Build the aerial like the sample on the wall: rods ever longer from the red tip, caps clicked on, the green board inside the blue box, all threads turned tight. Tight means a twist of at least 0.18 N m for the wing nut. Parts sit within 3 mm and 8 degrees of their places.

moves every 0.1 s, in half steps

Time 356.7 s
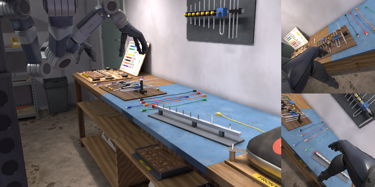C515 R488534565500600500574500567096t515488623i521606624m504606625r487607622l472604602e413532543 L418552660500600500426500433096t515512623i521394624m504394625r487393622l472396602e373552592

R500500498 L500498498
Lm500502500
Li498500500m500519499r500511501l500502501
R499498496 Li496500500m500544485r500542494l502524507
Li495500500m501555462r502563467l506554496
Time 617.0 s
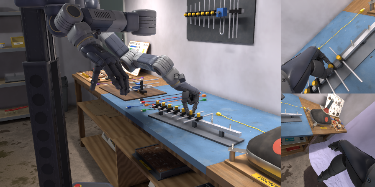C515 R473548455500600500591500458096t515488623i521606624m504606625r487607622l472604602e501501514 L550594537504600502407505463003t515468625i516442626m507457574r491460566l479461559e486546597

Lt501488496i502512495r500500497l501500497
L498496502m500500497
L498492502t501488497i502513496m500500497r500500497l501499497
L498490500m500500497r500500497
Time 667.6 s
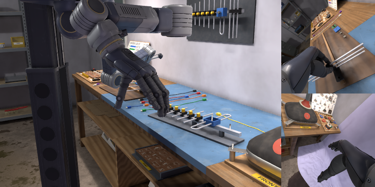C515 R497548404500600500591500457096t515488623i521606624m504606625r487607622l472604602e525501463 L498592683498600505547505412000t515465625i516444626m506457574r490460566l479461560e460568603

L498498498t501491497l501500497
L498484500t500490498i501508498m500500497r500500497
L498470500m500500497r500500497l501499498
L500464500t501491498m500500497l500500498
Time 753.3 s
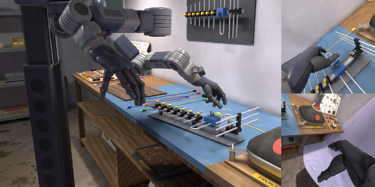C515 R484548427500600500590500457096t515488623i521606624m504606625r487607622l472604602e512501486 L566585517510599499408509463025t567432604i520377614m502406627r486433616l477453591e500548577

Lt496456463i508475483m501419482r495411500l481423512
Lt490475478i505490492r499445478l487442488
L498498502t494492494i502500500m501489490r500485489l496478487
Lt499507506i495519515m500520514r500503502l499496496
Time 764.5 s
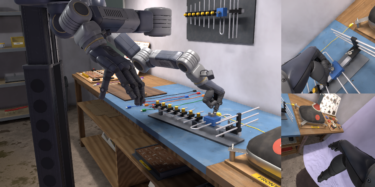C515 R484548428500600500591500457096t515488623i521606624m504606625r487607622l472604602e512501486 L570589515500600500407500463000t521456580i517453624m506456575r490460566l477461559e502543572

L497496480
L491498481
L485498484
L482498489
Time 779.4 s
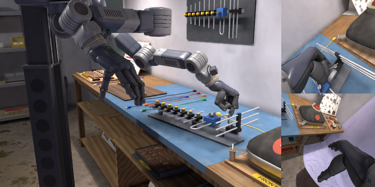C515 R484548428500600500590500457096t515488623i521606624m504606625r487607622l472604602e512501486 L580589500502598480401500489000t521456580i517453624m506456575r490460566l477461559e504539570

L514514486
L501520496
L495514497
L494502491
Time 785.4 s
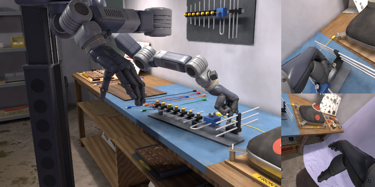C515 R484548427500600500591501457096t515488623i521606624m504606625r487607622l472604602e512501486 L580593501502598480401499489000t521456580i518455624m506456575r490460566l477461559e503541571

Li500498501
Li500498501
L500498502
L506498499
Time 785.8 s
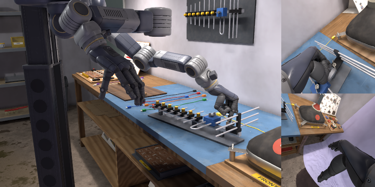C515 R484548428500600500590500457096t515488623i521606624m504606625r487607622l472604602e512501486 L580593501502598480401500489000t521456580i518453624m506456575r490460566l477461559e503541571

L511498494
L511498490
L508498489
L502498486
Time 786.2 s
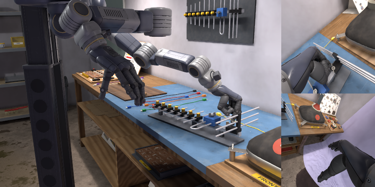C515 R484548427500600500591500457096t515488623i521606624m504606625r487607622l472604602e512501486 L582593499502598480401499488000t521456580i518454624m506456575r490460566l477461559e504537567

L497496482i499498501
L493496481
L487496482
L482496487
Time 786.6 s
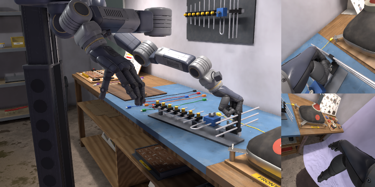C515 R484548427500600500591500457096t515488623i521606624m504606625r487607622l472604602e512501486 L582593495502598480401500488000t521456580i517451625m506456575r490460566l477461559e503534564

L477498494
L476498502
L477498506
L480500513
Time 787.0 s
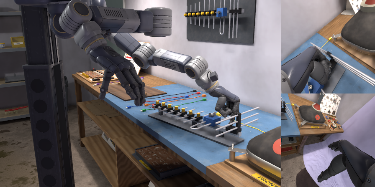C515 R484548427500600500590501457096t515488623i521606624m504606625r487607622l472604602e512501486 L578593494502598479401500489000t521456580i517448626m506456575r490460566l477461559e502538566

L482498517i501505499
L489488518
L496478515i500505498
L510484523i500503499
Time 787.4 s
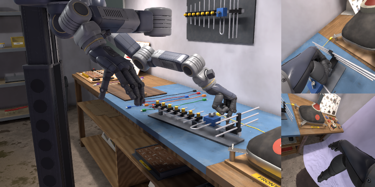C515 R484548427500600500590500457096t515488623i521606624m504606625r487607622l472604602e512501486 L576590496502598479401500489000t521456580i517454624m506456575r490460566l477461559e502540569

L521496531i500501500
L516512524i500498501
L506520509
L504514499
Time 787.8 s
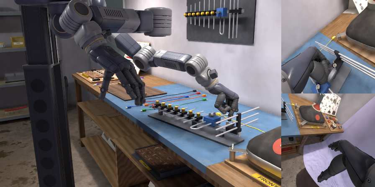C515 R484548428500600500591500457096t515488623i521606624m504606625r487607622l472604602e512501486 L580593501502598480401499489000t521456580i518453624m506456575r490460566l477461559e503541571

L509502494
L511498490
L508498489
L504496487
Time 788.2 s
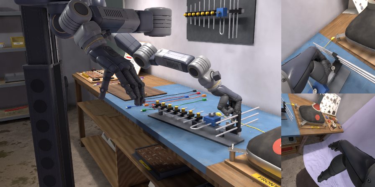C515 R484548427500600500590500457096t515488623i521606624m504606625r487607622l472604602e512501486 L582593499502598480401499488000t521456580i518453624m506456575r490460566l477461559e503537567

L499496482
L491496481i499499500
L485496482
L482498489
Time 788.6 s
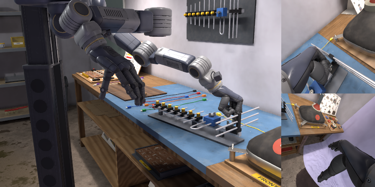C515 R484548427500600500591500457096t515488623i521606624m504606625r487607622l472604602e512501486 L582593496502598480401500488000t521456580i517451625m506456575r490460566l477461559e503535564

L479498493i500499500
L476498500i500501500
L477498506
L480498513
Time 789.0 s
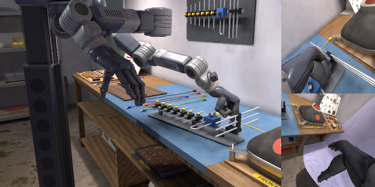C515 R484548427500600500590501457096t515488623i521606624m504606625r487607622l472604602e512501486 L578593494502598479401500489000t521456580i516448626m506456575r490460566l477461559e502538566

L484498517e503512522
L489488518i500505498
L495478519i500506498
L508482527i500505498
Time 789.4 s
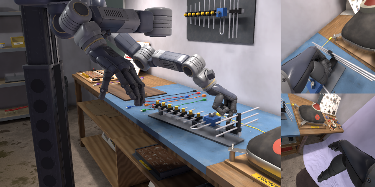C515 R484548427500600500590500457096t515488623i521606624m504606625r487607622l472604602e512501486 L576590496502598479401500489000t521456580i517451625m506456575r490460566l477461559e503540569

L520496535i501506498
L516512524i500503499
L506520509i500501500
L504514499i500498501
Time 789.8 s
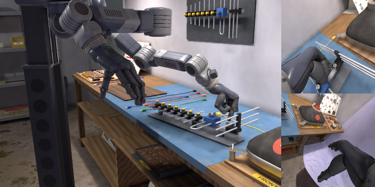C515 R484548428500600500591500458096t515488623i521606624m504606625r487607622l472604602e512501486 L580592501502598480401500489000t521456580i518454624m506456575r490460566l477461559e503540572

L509504494i500498501
L511498492
L508496489
L504496485
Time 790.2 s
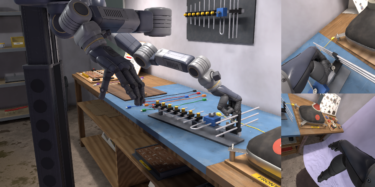C515 R484548427500600500590500457096t515488623i521606624m504606625r487607622l472604602e512501486 L582593499502598480401499488000t521456580i518453624m506456575r490460566l477461559e504537568

L499496482
L493496481i499499500
L485496482
L482498489
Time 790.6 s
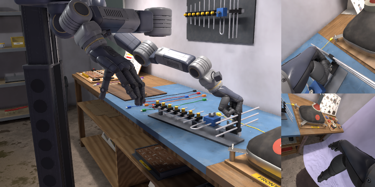C515 R484548427500600500591500457096t515488623i521606624m504606625r487607622l472604602e512501486 L582593495502598480401500488000t521456580i517451625m506456575r490460566l477461559e503534564

L477498494i500499500
L476498500
L477498506
L480498513
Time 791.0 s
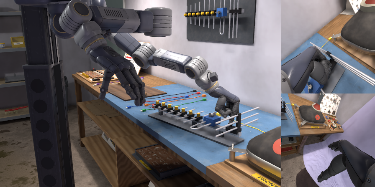C515 R484548427500600500590501457096t515488623i521606624m504606625r487607622l472604602e512501486 L578593495502598479401500489000t521456580i517451625m506456575r490460566l477461559e502538566

L484496517
L490488516
L498478512
L510482523i499498501
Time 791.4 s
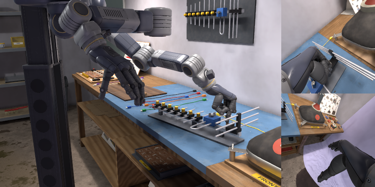C515 R484548427500600500590500457096t515488623i521606624m504606625r487607622l472604602e512501486 L576591496502598479401500489000t521456580i518454624m506456575r490460566l477461559e502540569

L521494531i499499500
L516512524i500498501
L504520510i500499500
L498514502
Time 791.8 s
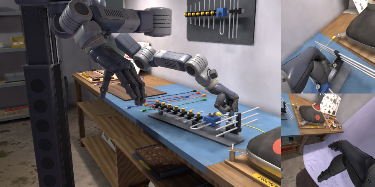C515 R484548428500600500591500457096t515488623i521606624m504606625r487607622l472604602e512501486 L579592501502598480401499489000t521456580i517452625m506456575r490460566l477461559e503541572

L496504501
hold
L498498502
hold
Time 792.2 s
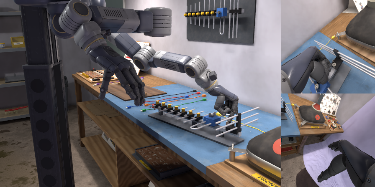C515 R484548427500600500590500457096t515488623i521606624m504606625r487607622l472604602e512501486 L579593501502598480401500489000t521456580i517452624m506456575r490460566l477461559e503541571

hold
L504498499
L512498496
L513498492
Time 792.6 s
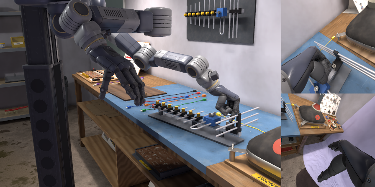C515 R484548427500600500590500457096t515488623i521606624m504606625r487607622l472604602e512501486 L581593500502598480401500489000t521456580i517452624m506456575r490460566l477461559e503539570

L508498489
L502498486
L497496482i499497501
L491496483
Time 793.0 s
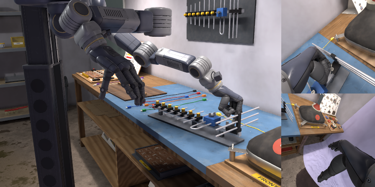C515 R484548428500600500591500457096t515488623i521606624m504606625r487607622l472604602e512501486 L582593497502598480401500489000t521456580i517451625m506456575r490460566l477461559e503535565

L485496484i499497501
L482498489
L479498493i500502500
L478498502
